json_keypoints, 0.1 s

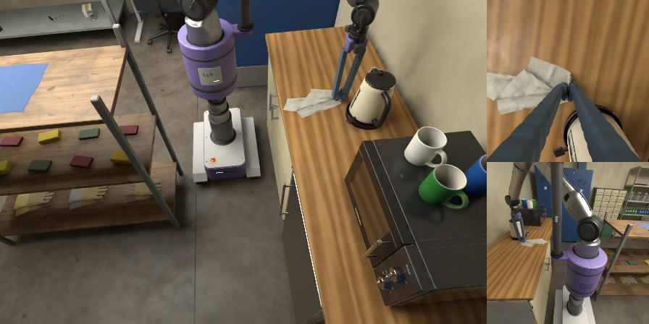R 388 627 929, 0 0 -100, -1 100 0, 2. Camera 1406 129 1933, -56 0 -83, 8 100 -5
{"arm": {"points": [388.0, 627.5, 1049.4, 387.9, 616.2, 929.4, 387.7, 638.0, 929.4]}}

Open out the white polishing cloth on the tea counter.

{"arm": {"points": [388.4, 629.0, 1043.6, 387.8, 610.1, 923.8, 387.5, 645.1, 923.4]}}
